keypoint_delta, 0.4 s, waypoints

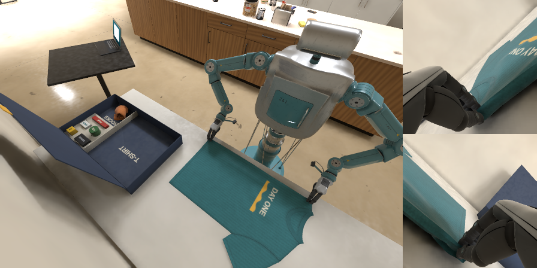R 73 949 716, -31 86 -40, -53 -50 -68, 0, tips 15 35 125, 21 48 125, 6 50 125. L 573 947 325, -31 87 -39, 54 50 68, 0, tips 16 -36 125, 21 -51 126, 6 -50 127. Base. Camera 980, 1 78 62, 100 -1 0

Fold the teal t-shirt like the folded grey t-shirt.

R503505503500500501500500501t503530487i498482491m499491496 L503506504500501500500501500t503471488i498517492m499511494
